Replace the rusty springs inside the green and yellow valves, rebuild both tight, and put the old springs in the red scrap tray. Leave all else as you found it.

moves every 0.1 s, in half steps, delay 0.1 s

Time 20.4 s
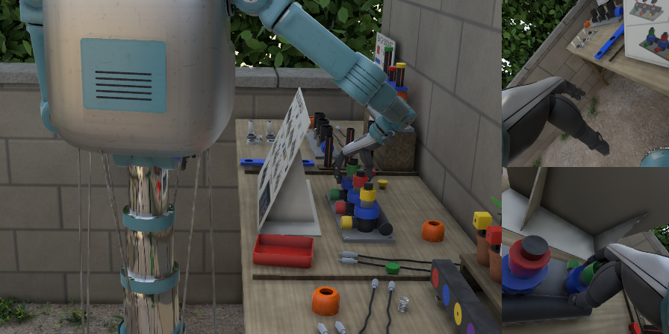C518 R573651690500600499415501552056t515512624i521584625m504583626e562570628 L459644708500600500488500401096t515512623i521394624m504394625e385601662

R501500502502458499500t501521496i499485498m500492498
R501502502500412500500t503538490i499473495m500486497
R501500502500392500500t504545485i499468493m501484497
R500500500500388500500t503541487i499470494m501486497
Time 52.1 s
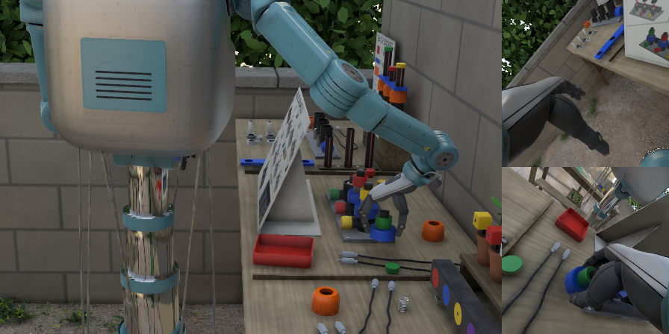C518 R579653614500600500405500531052t515513624i521580625m504579625e546569596 L459644708500600500488500401096t515512623i521394624m504394625e385600662

hold
R500516500t501521497i499488499
R500530500
R501534502
R500530500
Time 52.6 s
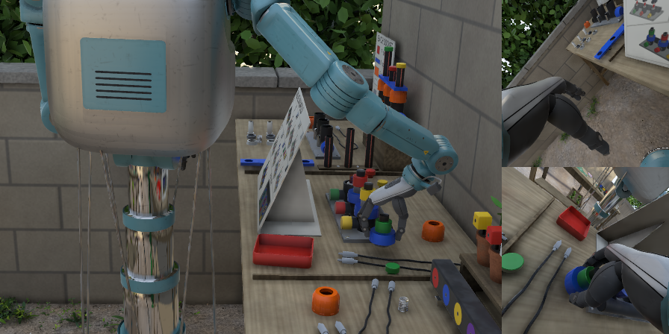C518 R579657614500600500405500531052t515513624i521580625m504580625e547571598 L459644708500600500488500401096t515512623i521394624m504394625e385600662

R500526500
R500520500t501515498i499491499m500494499
R500512500t500505500i500497500m500498500
Rt500499500i500501500m500501500
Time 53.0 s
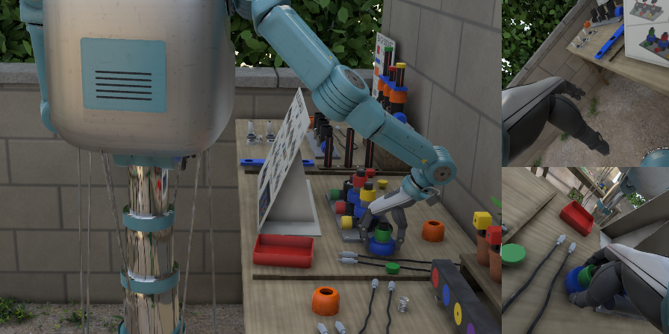C518 R579662614500600500405500531052t515513624i521580625m504580625e548573603 L459644708500600500488500401096t515512623i521394624m504394625e385600662

Rt500499500i500501500m500501500
Rt500499500i500502500m500502500
Rt500498500i500502500m500503500
Rt500495500i500506500m500506500
Rt500493500i500507500m500507500
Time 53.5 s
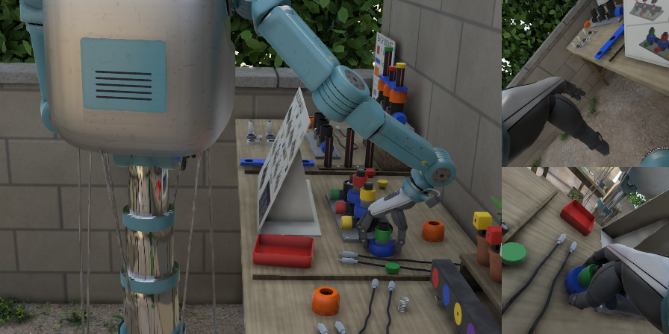C518 R579663614500600500405500531057t515510625i521583626m504582625e549574603 L459644708500600500488500401096t515512623i521394624m504394625e385600662

Rt500495500i500505500
Rt500498500
hold
hold
R500480500
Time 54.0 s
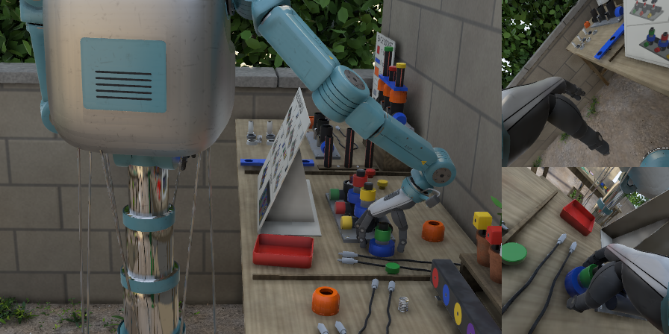C518 R579663614500600500405500531069t515505625i522589626m504589625e549574603 L459644708500600500488500401096t515512623i521394624m504394625e385600662

R500458500t500502500i500498500m500497500
R500434500t500504500i500496500m500495500
R500420500t500507500i500493500m500493500
R499420504500498500500t500511500i500489500m500489500
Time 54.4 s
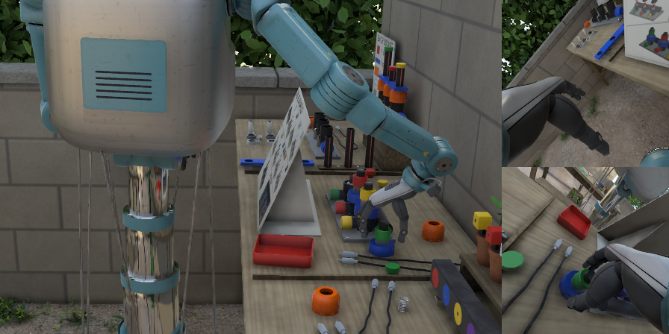C518 R579655614501600500405501531066t515506625i521587626m504586625e547570597 L459644708500600500488500401096t515512623i521394624m504394625e385600662

R499428511501494502500t500511500i500489500m500488500
R497432526501486502500t500510500i500489500m500489500
R496434545500476500500t500508500i500494500m500495500
R494436568500470500500t500503500i500496500m500497500
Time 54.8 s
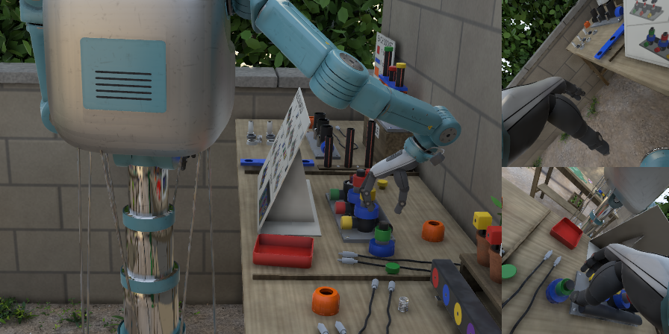C518 R579640616500600500404500528044t515517625i521576626m504575625e545562589 L459644708500600500488500401096t515512623i521394624m504394625e385600662

R494440585501470502500t500500499m501500500e536480519
R492456600501476502500t501508498i499493498m500496499e543490536
R491474610501484502500t500502500i500499500m500499500e543502551
R491486619502490501500t501507499i500496499m500498499
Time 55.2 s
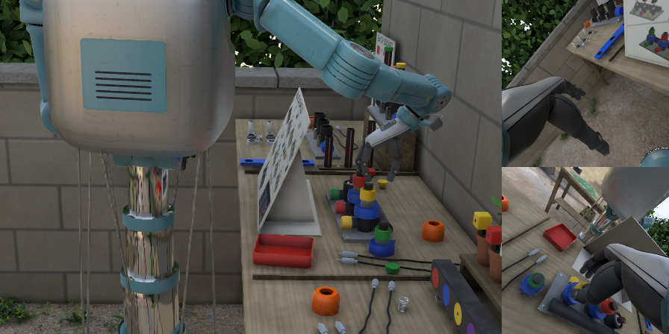C518 R577626634500600499400501506033t515522624i521569625m504571625e552559593 L459644708500600500488500401096t515512623i521394624m504394625e386601662

R489494619500494500500t500498501i500503501m500501501
R484500618500500500500
R484508618502504499500
R484520616502506501500
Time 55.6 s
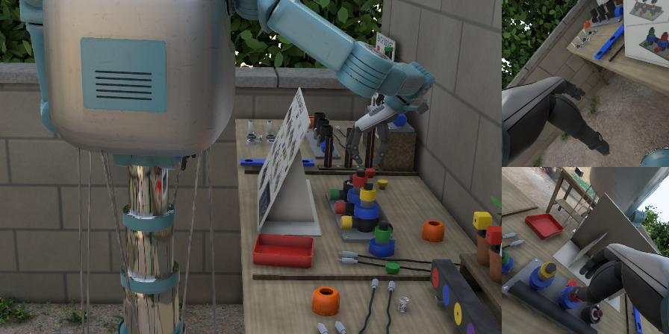C518 R575625659500600499400500501030t515525624i521569625m504570625e561561608 L459644708500600500488500401096t515512623i521394624m504394625e386600662

R487532611
R493546597502498499500
R499554579502492499500
R500546554502492499500
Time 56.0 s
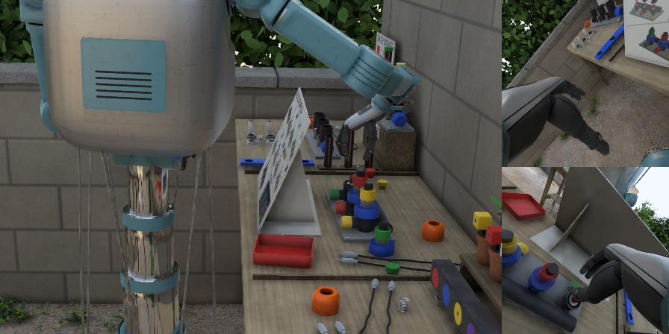C518 R572631683500600499400500502031t515524624i521570626m504570626e565566627 L459644708500600500488500401096t515512623i521394624m504394625e385600662

R500532531502492499500
R502516514
R502506506
hold
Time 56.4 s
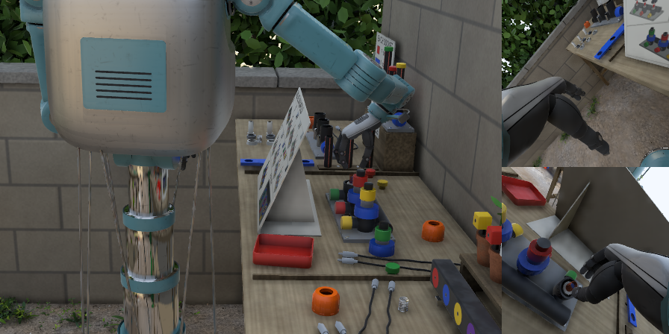C518 R572638691500600500400500497031t515524624i521570626m504570626e563570638 L459644708500600500488500401096t515512623i521394624m504394625e385600662

hold
hold
R498512501
R498524501
